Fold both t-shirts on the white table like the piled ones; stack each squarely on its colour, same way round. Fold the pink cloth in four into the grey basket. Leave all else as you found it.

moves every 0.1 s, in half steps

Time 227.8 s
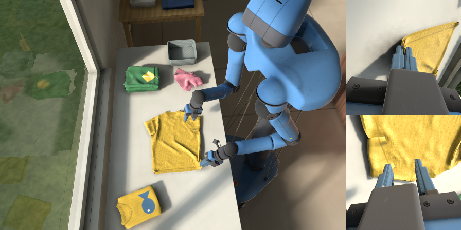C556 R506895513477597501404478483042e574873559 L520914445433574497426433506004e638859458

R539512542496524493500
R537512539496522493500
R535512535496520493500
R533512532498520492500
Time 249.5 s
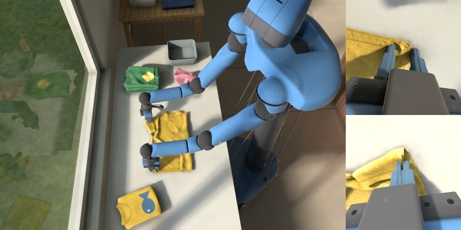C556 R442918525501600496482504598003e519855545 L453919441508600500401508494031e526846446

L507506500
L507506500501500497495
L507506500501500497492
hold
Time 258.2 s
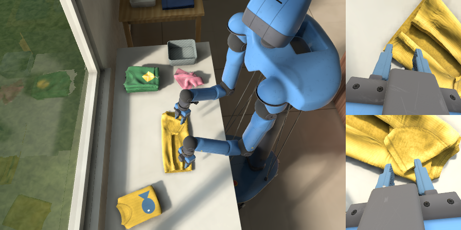C556 R490898512481598494434491575040e565872553 L496903442485599500445492583040e580872450

R477494481503466505500 L512496497497530502500
R475496482504466507500 L511496496498530504500
R475496482506464506500 L511498496498530504500
R474496480505464504500 L512498497497530502500
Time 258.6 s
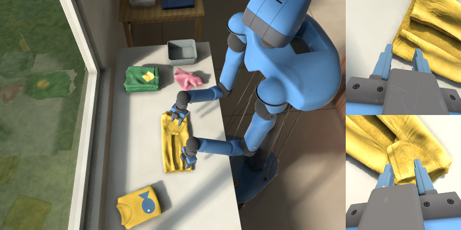C556 R485897508478597492419486557040e561872550 L499902441483599501464493593040e583872450

R473498479503464505500 L511498498497530502500
R471498478503464505500 L511498498498530504500
R471498478505464504500 L512500497498530504500
R472498480503468505500 L513500495497528502500
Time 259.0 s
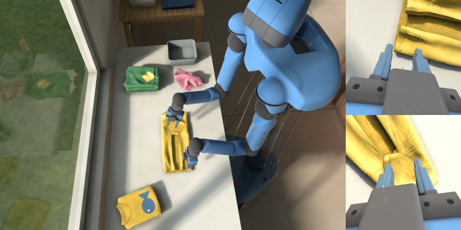C556 R479897503478597489407482532040e555871547 L501902441481598503486494599040e586873450

R483498487502480503500 L507500496498518501500
hold
hold
L501498502
hold
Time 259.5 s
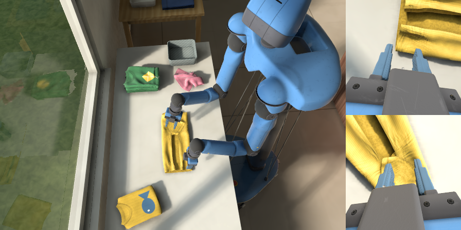C556 R477897501477597488405481523040e553870546 L502902441481598504494495600040e587873450

L499500505 B500502501
L498500513 B500505502
L495500519500502500500 B501508503
L495500524 B501510504
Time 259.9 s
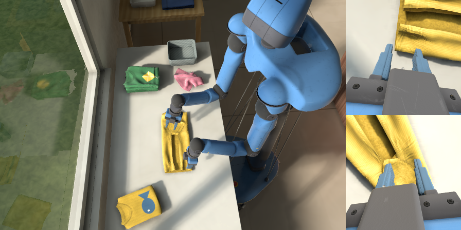C556 R477897499477597488405481523040e553870544 L502902441481598503494496600040e587873449

L494500529500502500500 B501512505
L492500533500502500500 B501513506
L491500536 B501514506
L491498536503502501500 B501514506
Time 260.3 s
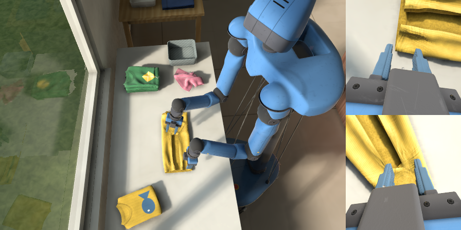C556 R478897491478597488404481521040e553870538 L502902441481598503494496600040e588873443

L492498533503504501500 B500513505
L494500529 B500511505
L495500524 B501509504
L497498515 B501506503
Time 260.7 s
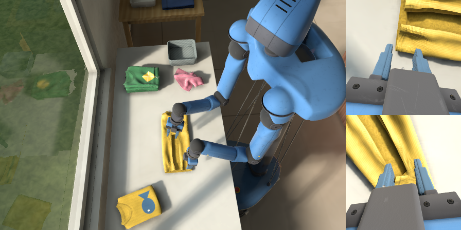C556 R479897485478597488404480520040e554870532 L502902440481598504494495600040e588872438

L499498510
L500500504
hold
hold
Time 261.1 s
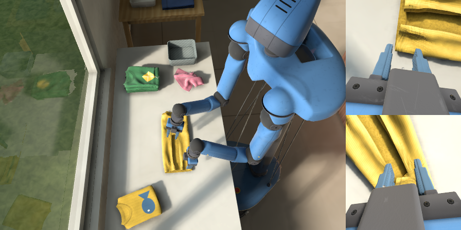C556 R479897483478597487404481519040e554870531 L502902441481598504494495600040e588872438

hold
hold
R494500490504484500500
R488500484509468499500
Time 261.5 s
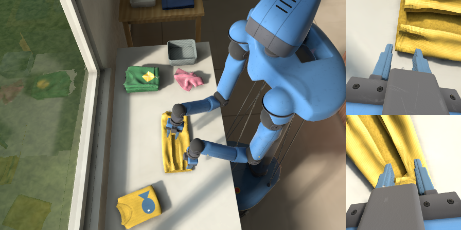C556 R478897483479597488403480515040e553870531 L502902441481598504494494600040e588872438

R486500480509464499500 L501500502502500499500
R485500479508464498500
R487500478508462498500 L502500499
R490502476509462499500 L502502499
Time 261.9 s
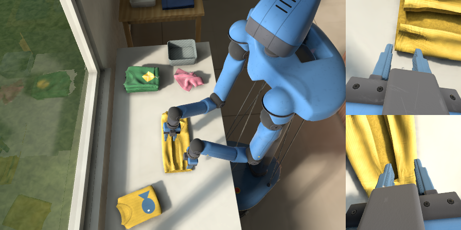C556 R475897479482598489402481489040e547868526 L502902441481598505494494600040e588872438

R491502473509464499500 L502502499502500499500
R489500474509464499500 L503502501
R489502474509462499500 L501502502
R491504473509462499500 L501502502501502497500
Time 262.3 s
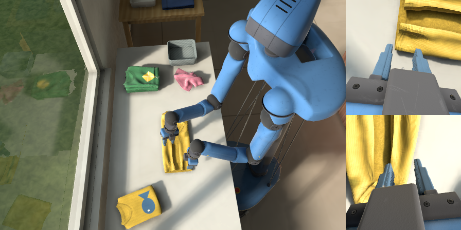C556 R473898473486599491409484461040e542865522 L503903441482598506494493600040e588873438

R493504472509464499500 L500502500
R494504471509464499500 L500504500
R495504468509464499500 L500504500
R495504468509464499500 L500504500
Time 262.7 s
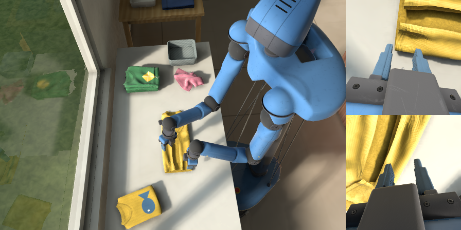C556 R471899465489599495426489433040e538862516 L502904441483598506495493600040e588872438

R496506470509464499500 L500504500502500499500
R498506469508462498500 L501504502
R498506469508462498500 L500504500
R499506466509464499500 L502504499
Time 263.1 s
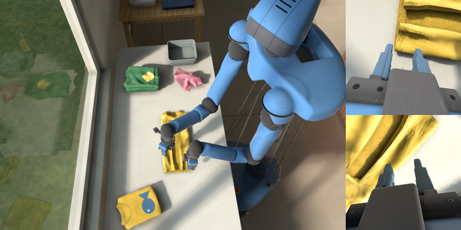C556 R471900459491600499448495415040e535859511 L502905441483598507495492600040e588872438

R500506465509464499500 L502506499502500499500
R501508467509464499500 L500506500
R503512466510466497500 L500508500502500496500
R502516464509468492500 L498510501504502495500
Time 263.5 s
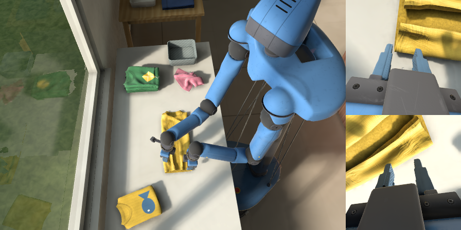C556 R471902452491600504470501405040e532854504 L502906441484598508495491599040e588872437

R503524461508468490500 L498514501504502495500
R503530459510468489500 L497520502506500494500
R504534456511470491500 L496522500506500494500
R503534459509472492500 L496520500504500495500
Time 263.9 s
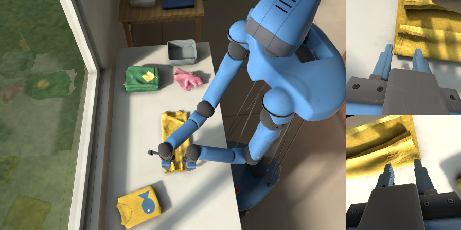C556 R472909442498599511497511401040e527844494 L502910441489599512495487599040e586872437

R505522476506482494500 L498512501502500496500
R502506492
L501500502
hold
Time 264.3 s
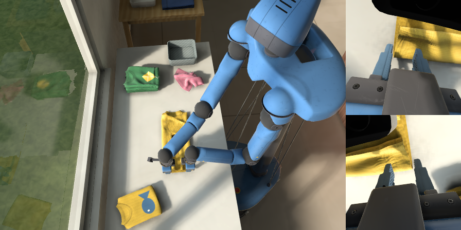C556 R472912438499599514506514401040e524839489 L501912441491599514495486599040e585872437

hold
hold
R501512502 L500510500
R501522502 L500520500
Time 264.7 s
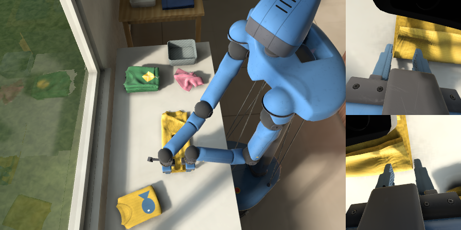C556 R472913439499599514506514401040e524839489 L501913441491599513495486599040e585872437

R501524502 L501524502
R501522502 L501522502
L502514499
R500504500
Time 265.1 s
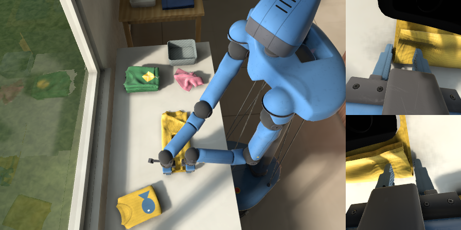C556 R472917439499599514506514401040e524837489 L502917441491599513495486599040e586872437

L500500500
hold
hold
hold
R501500502
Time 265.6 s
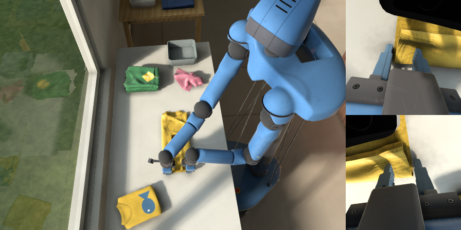C556 R472918439499599514506514401040e523837488 L502918441491599513495486599040e586872437

hold
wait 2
L500500500
R501500502 L500502500
R501502502 L501504502
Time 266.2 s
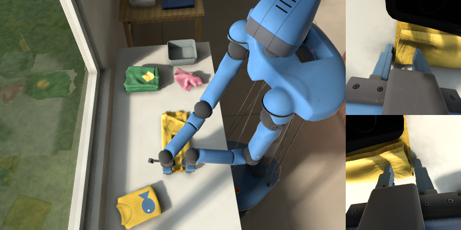C556 R472918439499599514506514401040e524838489 L501918441491599513495486599040e586872437

L501506502
L500506500
R500502500
hold
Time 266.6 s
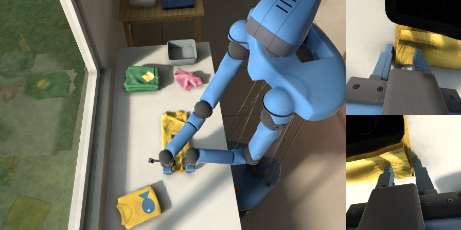C556 R472918440499599514506514401040e524837489 L501918441491599513495486599040e586872437

R497502499 L500504500
R498502501500500500493 L499504503500500500496
R499504503500500500496 L500504504
R500504504500500500491 L500504504501500502491
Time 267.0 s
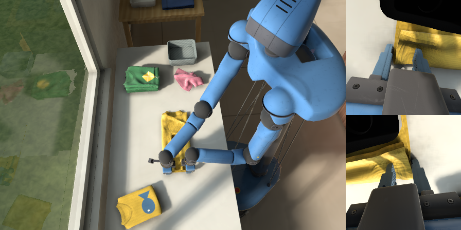C556 R472919440499599514506514401033e524837489 L501918441491599512495487599039e586872437

R500502507 L500504507
R500502507500500500490 L501502509502500499490
R500502507502500499490 L500502507
R500504507502500499490 L499502505
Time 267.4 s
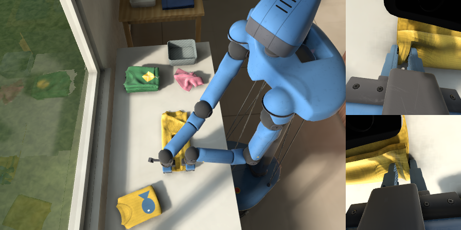C556 R472919441499599514506514401025e524839490 L501918443491599513495487599022e586872437

R499504505500500500495 L499502505
R500504507500500500490 L500504507501500502492
R500504507500500500490 L500504507
R500504507500500500490 L500504504500500500497
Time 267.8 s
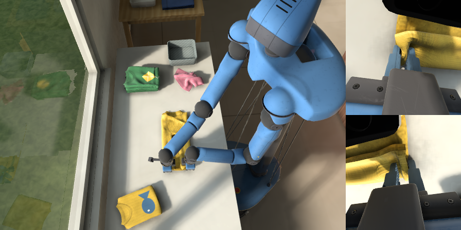C556 R472919442499599514506514401016e524840491 L501918444490599513495486599012e586872437

R500502507500500500490 L499504505
R500504507502500499492 L499504505500502500494
R499504510502500499492 L500504507500502500494
R500504507500500500494 L500506507
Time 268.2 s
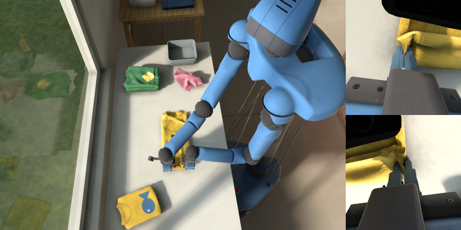C556 R472919443499599514506514401007e525841492 L501918445490599513495486599005e586872438

R500506504500500500495
hold
L501506502499500498490
hold
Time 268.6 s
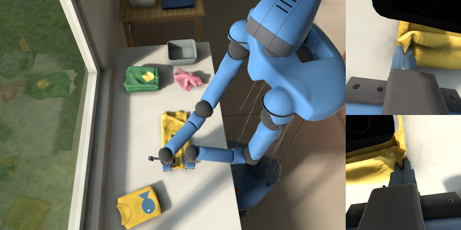C556 R472919443499599514506514401006e525842492 L501918446490599513495486599004e586872438

hold
hold
R498490504497500502500 L500490500499498503500
R499476505495500503500 L501474502497498506500
R500460507494500506500 L500460504494498510500
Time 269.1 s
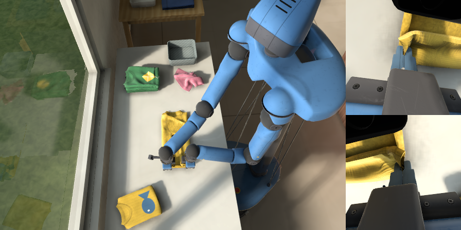C556 R472917444498599512506512401005e527845495 L501916446488599512495487599004e587872438

R500450507492500507500 L500450504491498512500
R501448509491500508500 L501448506489498513500
R501446509491498508500 L501448509490498515500
R502448511491498505500 L499450510490500515500
